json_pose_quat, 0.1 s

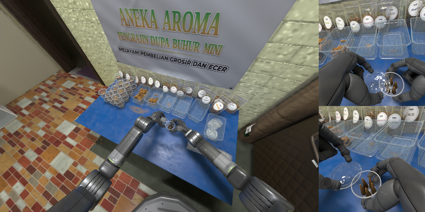R 651 20 311, 8 69 -72, 99 -12 0, 44, tips 15 15 124, 24 75 125, 6 73 125, -10 42 56, -22 42 51. L 652 70 372, 3 -42 -91, -100 -7 0, 32, tips 16 -14 124, 16 -77 125, 6 -45 62, -10 -43 56, -22 -41 51. Camera 323 14 1027, 57 13 -81, 13 -99 -7
{"right": {"position": [0.651, 0.020, 0.311], "rotation": [0.250, -0.695, -0.613, -0.280], "gripper": 0.044, "thumb": [0.015, 0.015, 0.124], "index": [0.024, 0.075, 0.125], "middle": [0.006, 0.073, 0.125], "ring": [-0.010, 0.042, 0.056], "little": [-0.022, 0.042, 0.051]}, "left": {"position": [0.652, 0.070, 0.372], "rotation": [0.147, 0.715, -0.665, 0.158], "gripper": 0.032, "thumb": [0.016, -0.014, 0.124], "index": [0.016, -0.077, 0.125], "middle": [0.006, -0.045, 0.062], "ring": [-0.010, -0.043, 0.056], "little": [-0.022, -0.041, 0.051]}}

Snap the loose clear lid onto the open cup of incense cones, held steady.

{"right": {"position": [0.651, 0.020, 0.310], "rotation": [0.249, -0.695, -0.614, -0.279], "gripper": 0.029, "thumb": [0.016, 0.027, 0.123], "index": [0.023, 0.068, 0.124], "middle": [0.006, 0.069, 0.124], "ring": [-0.011, 0.043, 0.056]}, "left": {"position": [0.651, 0.039, 0.366], "rotation": [0.151, 0.696, -0.684, 0.153], "gripper": 0.016, "thumb": [0.016, -0.022, 0.123], "index": [0.016, -0.068, 0.124], "middle": [0.006, -0.045, 0.063], "little": [-0.021, -0.041, 0.052]}}
